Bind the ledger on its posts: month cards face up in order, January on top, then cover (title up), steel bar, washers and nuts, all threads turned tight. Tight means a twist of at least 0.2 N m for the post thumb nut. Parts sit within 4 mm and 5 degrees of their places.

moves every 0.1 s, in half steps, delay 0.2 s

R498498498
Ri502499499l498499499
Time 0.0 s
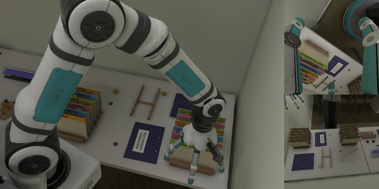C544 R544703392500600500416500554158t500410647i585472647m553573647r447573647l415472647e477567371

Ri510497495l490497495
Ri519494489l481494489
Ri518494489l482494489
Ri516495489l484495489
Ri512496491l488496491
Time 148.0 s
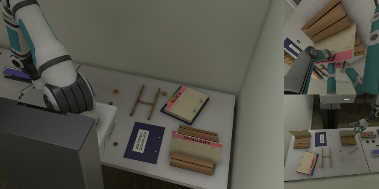C544 R408747495542590494523495597017t500484646i609465633m510513647r490513647l388463629e408598463

Rt500505500m497496500r503496500
Rm496496500
Rt500505500m496495500r503496500
Rt500505500m496495499r503496500
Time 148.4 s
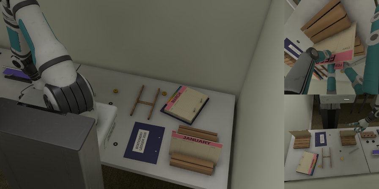C544 R408747495542590494523495597010t500488647i609465633m508511647r492511647l388463629e408598462

Rt500505500m496494501r504496500
Rt500505500m495494501r505495501
Rt500501499m496495500r505495501
Rt500513491i502499498m491488489r509489491l502501502
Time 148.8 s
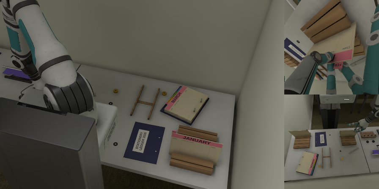C544 R408747495542590494523495597003t500492647i609465633m506507650r493508649l388463629e408598462

Rt500524480i499500500m484479478r516480479l506502505
Rt500532472i497501503m480475470r520476471
Rt500530475i495501504m480475473r519477474l506502505
R502496498i496501503r519475475l506502505
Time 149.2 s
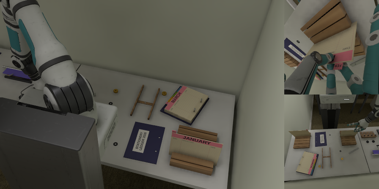C544 R408747495542590494523495597000t500495645i606466635m505506648r494506647l392465633e408598462

R502486498t500528477i496501503l506502505
R502470498i496501503l506502504
R505444495i497501502l506502504
R509420495l506502504
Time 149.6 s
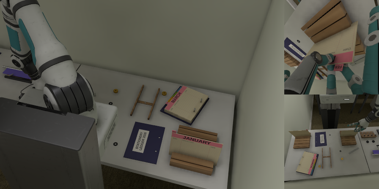C544 R408744495542590494523495597000t500495645i602467639m505506647r495506647l398467638e409596461

R515404494l507502504
R519396493i498501501
R519394493
R523398494498500498500i497501502l503501501
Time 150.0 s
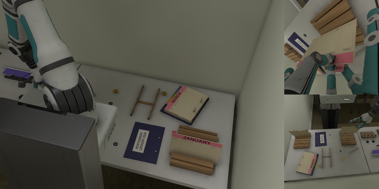C544 R411724494542591495523495597000t500495644i599468640m505506647r495506647l406469643e418583451

R538410500493496497500i496501502l503501501
R557428505487490494500l503501501
R575468513480482491500
R584510520474478490500i497501501
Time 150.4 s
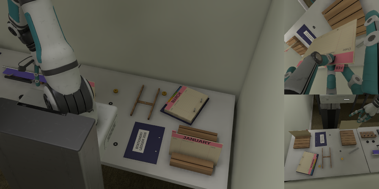C544 R419705494544590492519500598000t500495644i595469643m505506647r495506647l410470644e428574440

R588532523472478488500
R589538525474476488500i497501502
R588540523474476490500i497501501
R588540521474476490500
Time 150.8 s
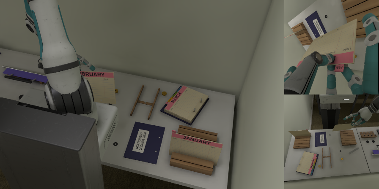C544 R438709499552583482503519598000t500495644i592470644m505506647r495506647l410471645e431578450

R588540521474476488500
R586540521474476488500
R586540521474476490500
R586538521474476490500
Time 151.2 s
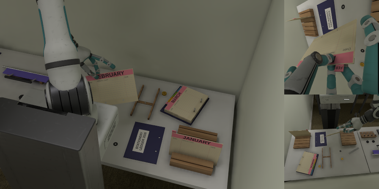C544 R457718504562575476488539591000t500495644i589471645m505506647r495506647l410471645e434587464

R586538521474476490500
R586540521476474489500
R586542521476474487500
R586540521474476488500
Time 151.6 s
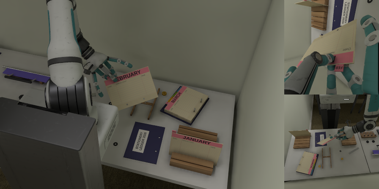C544 R477727509571565474476558578000t500495644i589471645m505506647r495506647l410471645e440598475

R586540521474476490500
R586540521474474490500
R586540521474474490500
R586540521476474489500
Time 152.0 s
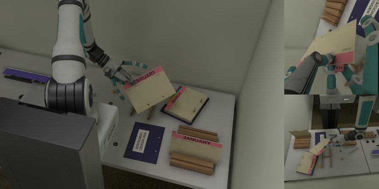C544 R496735514581553475469575559000t500495644i589471645m505506647r495506647l410471645e447611484

R586542521476474489500
R586542521474474490500
R586540519474476488500
R586540519474476488500
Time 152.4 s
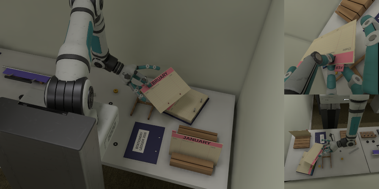C544 R516744519588543481466587536000t500495644i589471645m505506647r495506647l410471645e457624490

R584544518476476489500
R579546514480478491500
R559548503487484496500
R539548492496492499500
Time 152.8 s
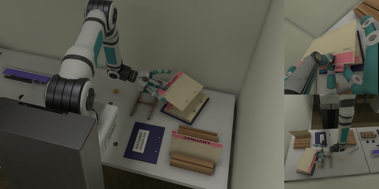C544 R534754523594533488469594513000t500495644i589471645m505506647r495506647l410471645e467639492

R521538489
R511524492
R506510497500498500500
R502502498
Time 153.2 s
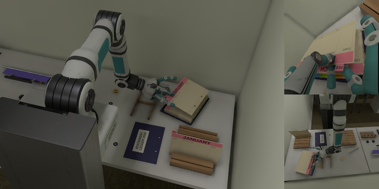C544 R540762522594532491469595510000t500495644i589471645m505506647r495506647l410471645e472647492

hold
hold
R498502500501502496500
R498508502501502492500
R498512502
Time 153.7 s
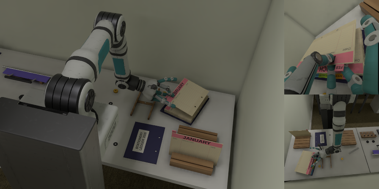C544 R540762522595531491470595510000t500495644i589471645m505506647r495506647l410471645e471648492

R500514500
R502514498
R502516498
R501516496503500504500
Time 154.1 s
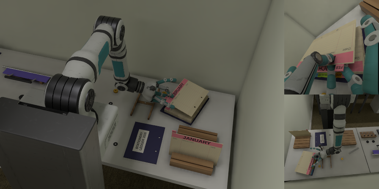C544 R540766523595528490473596510000t500495644i589471645m505506647r495506647l410471645e471653492

R503514495505500507500
R504506497505500507500
R503500495505500507500
R501498496
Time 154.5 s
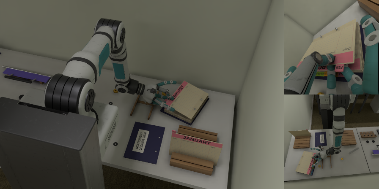C544 R540769522594532491470594512000t500495644i589471645m505506647r495506647l410471645e472654492

hold
hold
hold
R502500498t500515489m489486489r510486489
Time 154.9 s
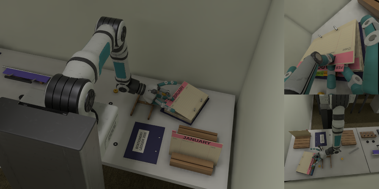C544 R540769522594534492467593514000t500495644i589471645m505506647r495506647l410471645e472653492

Rt500499500m500499500r500499500
Rm500501500r500501500
hold
R500500500t500500499m500500499r500500499
R496500501t500499500i502500499m500500499r500500499l498500499
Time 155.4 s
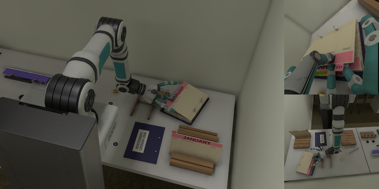C544 R540769522594534491467593514003t500493645i589471645m507508649r493509648l410471645e472653492

R492498503t500495500i503499499m502503499r498503499l497499499
R489496506t500490501i513496493m503505499r497504499l489496494
R477494512i516495491m502504499l487496492
R467488519t500496501i515495490l487496492
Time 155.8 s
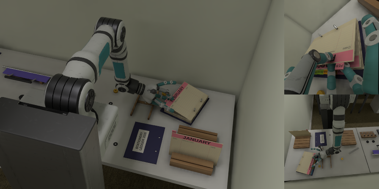C544 R539770523594534491467593514010t500489645i593470643m508510647r492511647l407470643e471653492

R459462522502502502500i512496491l488496491
R458436517505504503500i508497493l490497492
R474436490513512506500
R494450460522520509500
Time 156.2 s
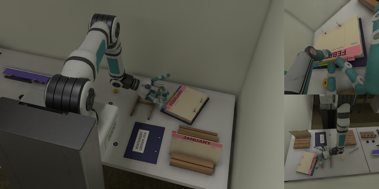C544 R530762528593535491467593516016t500484646i610464631m510513647r490513647l391465633e465646493

R510464444524524511500i502500498l498499498
R515472439526524510500
R515476437526524508500
R515476439526524508500i503499497
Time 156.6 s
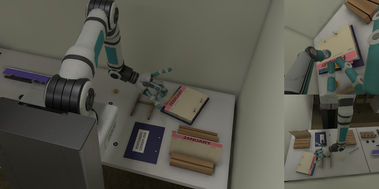C544 R530754517588544483464586537016t500484646i611464631m510513647r490513647l388463630e467631490

R513476439526524510500
R515474439526524510500
R515474437526524510500
R515476437526524510500
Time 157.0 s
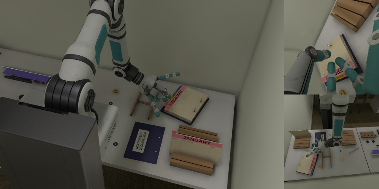C544 R533749504581554478468573560016t500484646i611464631m510513647r490513647l388463629e473619485

R515476439524524511500
R515476439524524511500
R515476437526524510500
R515476437526522510500
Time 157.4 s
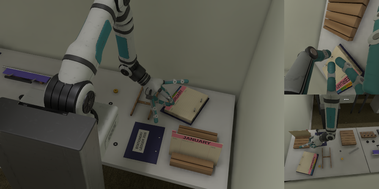C544 R536744491572564476475558578016t500484646i612464630m510513647r490513647l388463629e478607476

R513476439526522510500
R513476439526524510500
R515476437526524510500
R515476437526524510500
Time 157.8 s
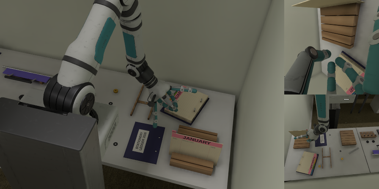C544 R538739477563574478486539591016t500484646i612464630m510513647r490513647l388463629e483595464

R515476437526524510500
R513476437524522511500
R513476437524522511500
R513476437526524510500
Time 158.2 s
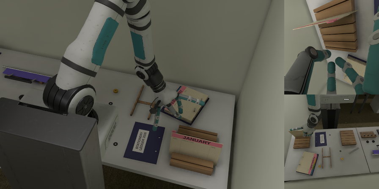C544 R541734464553583483501520598016t500484646i612464630m510513647r490513647l388463629e487586450

R515476437526524510500
R513484439524522509500
R509510450519518507500
R507536467513512506500
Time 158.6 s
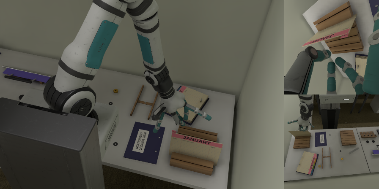C544 R544730451544589491518501598016t500484646i612464630m510513647r490513647l388463629e488579435

R504542483507506503500
R501530496
R498514500
hold
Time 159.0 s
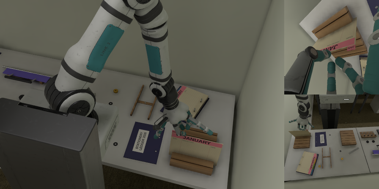C544 R545738446541591495523495597016t500484646i612464630m510513647r490513647l388463629e495583435

hold
hold
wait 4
R498508498
R498520498
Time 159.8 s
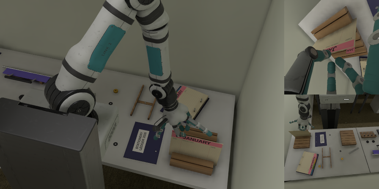C544 R545738447542591494523495597016t500484646i612464630m510513647r490513647l388463629e496583435

R500530500
R500534500
R500528498
R498518498
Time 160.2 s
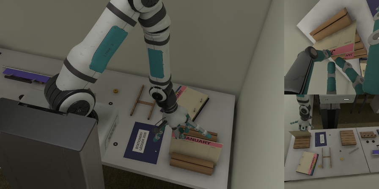C544 R545743447542591494523495597016t500484646i612464630m510513647r490513647l388463629e500588439

hold
R500500498
hold
Rt500502501i501499499m497497500r503497500
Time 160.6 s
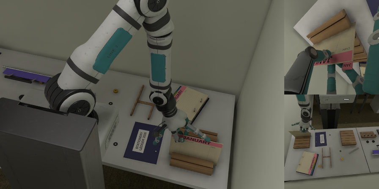C544 R545747447542591494523495597016t500484646i612464630m510513647r490513647l388463629e502590440

Rt500504501m497495500r504496500
Rt500504500m496495499r504496499
Rt500506499m496495499r504495499
Rt500506499m496495500r503495499
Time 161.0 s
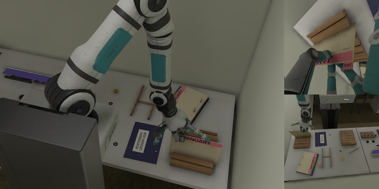C544 R545747447542591494523495597009t500488647i612463630m507510647r493510647l388463629e502590440

Rt500505500m496495502r503496500
Rt500501501m495495502r505495502
Rt500506496m494493494r506493497l501500501
Rt500518486i497501502m487483483r513485485l504502504
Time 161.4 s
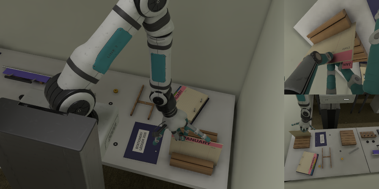C544 R545747447542591494523495597003t500492647i612463630m506507651r493507649l388463629e502590440

Rt500529475i494502505m481476472r518477473l506502505
Rt500530474i494502505m480475472r519477473l506502505
Rt500528477i494502505r519475475l506502505
R498492498i494502505m481474474l506502505
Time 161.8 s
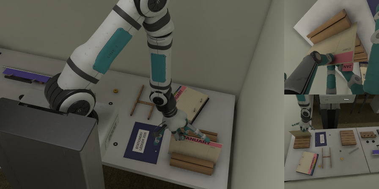C544 R545747447542591494523495597000t500495644i608465633m505506647r494506647l393465634e502590440

R498480498i494502505l506502504
R498460498i494502504l506502504
R494434499i494502504l506502504
R488418500l507502504
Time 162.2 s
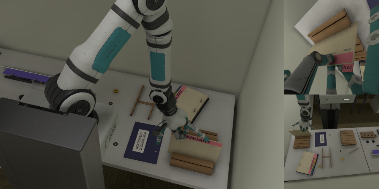C544 R545743447542591495523495597000t500495644i601467639m505506647r494506647l400467639e499586438

R486414502i495502503l507502504
R486418504
R486422502l505502503
R486422502i497501501
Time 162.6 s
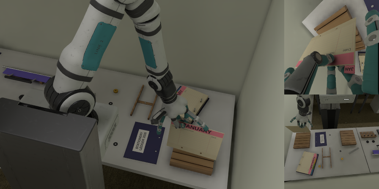C544 R542725447542591495523495597000t500496644i595469643m505506648r494507647l407470643e483574428

R485424508496498499500
R483428523489492496500i497501501m480474474
R483444537483486495500i497501501
R489482548479482493500
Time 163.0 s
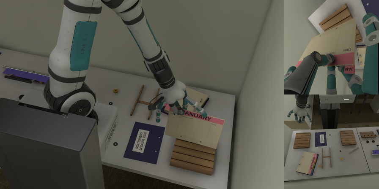C544 R539708450544590493520498598000t500496644i592470644m505506648r494507647l410471645e467567420

R494516555474478492500
R499532557472476490500
R498538555474476490500
R496540553474478490500
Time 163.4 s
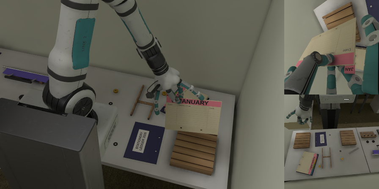C544 R537708461551585484505516599000t500496644i589471645m505506648r494507647l410471645e470570429

R496538551474478490500
R498538551474476490500
R498538553474476490500
R498538553474478490500
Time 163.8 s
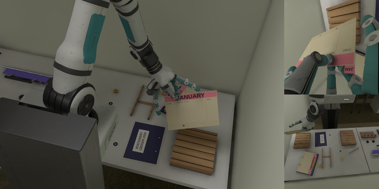C544 R537717473560576477490536593000t500496644i589471645m505506648r494507647l410471645e475579448

R496538551474478490500
R496538551476476489500
R498538551476476489500
R498538551474476490500
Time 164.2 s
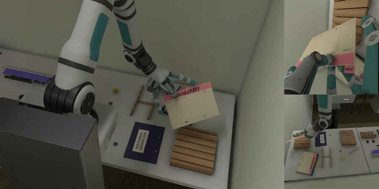C544 R537726485570566474478555581000t500496644i589471645m505506648r494507647l410471645e476591464

R498538551474476490500
R498538551474476490500
R498538551474478490500
R498538551474478490500
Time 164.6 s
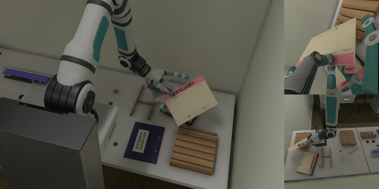C544 R536734497580555475470572563000t500496644i589471645m505506648r494507647l410471645e474605476

R498538551474476490500
R498538551474476490500
R497538549474476490500
R497538549474476490500
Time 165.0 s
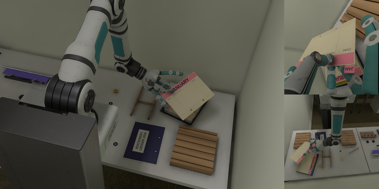C544 R536743509587544479467585542000t500496644i589471645m505506648r494507647l410471645e471620485

R499540549476476489500
R503544548476476489500
R508548537478480491500
R516552514487488494500
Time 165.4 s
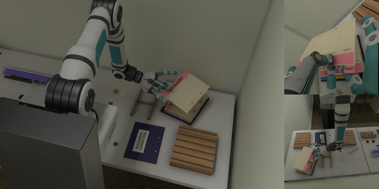C544 R536752521593534487469593518000t500496644i589471645m505506648r494507647l410471645e469636491

R519548495496494499500
R517532489
R509516493500498500500
R504506497
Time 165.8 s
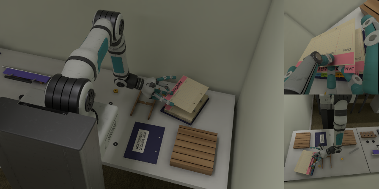C544 R539761522595531491470595510000t500496644i589471645m505507648r494507647l410471645e471647492

hold
R502498498
hold
hold
R502500500501502504500
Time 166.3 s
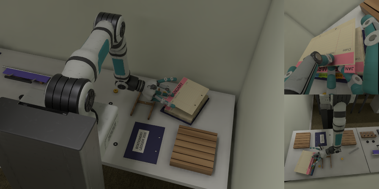C544 R540763522595530491470595510000t500496644i589471645m505507648r494507647l410471645e471648492

R504502501501502508500
R504508501503502506500
R502516498
R501518496
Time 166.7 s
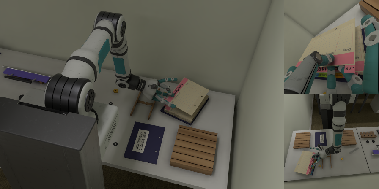C544 R540764523594534490467594511000t500496644i589471645m505507648r494507647l410471645e472648492

R502516498500500502500
R502514498503500504500
R503510495505500507500
R503504495505500509500
